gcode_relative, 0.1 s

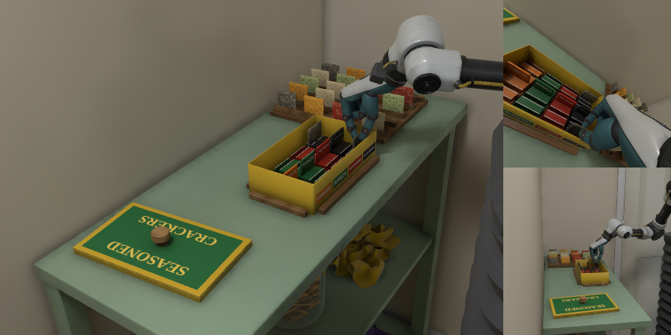R 374 -387 64, -1 0 -100, 93 -36 -1, 0, tips 15 38 124, 16 55 126, 7 45 63, -10 43 56, -22 42 51. Base. Camera 186 629 589, 33 -80 -50, -93 -35 -5

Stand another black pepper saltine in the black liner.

G91 G1 X0.0 Y0.0 Z0.0 A0.0 B0.0 C0.0 S2.9
M100 (thumb) -0.1 -2.3 -0.1
M100 (index) -1.1 2.8 0.2
